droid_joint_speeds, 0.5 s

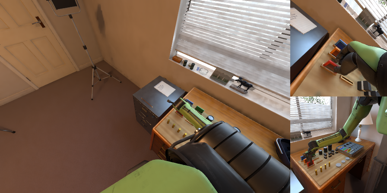R joints -10 39 92 -78 81, 358 -496 81, -8 -3 -100, 28 -96 1, 13, tips 15 33 124, 24 60 126, 6 61 125, -10 40 66. Torso joints 824. Base. Head -28 52. Camera 116 -36 812, 54 -29 -79, -47 -88 0

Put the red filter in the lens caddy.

[0.03, -0.03, -0.09, 0.07, -0.02, 1.00, -0.001, 0.005, 0.000, 0.000, -0.008, -0.001, 0.000, -0.015, 0.000, 0.000, 0.000, 0.000, 0.000, 0.000, 0.000, 0.000, 0.00, 0.00]
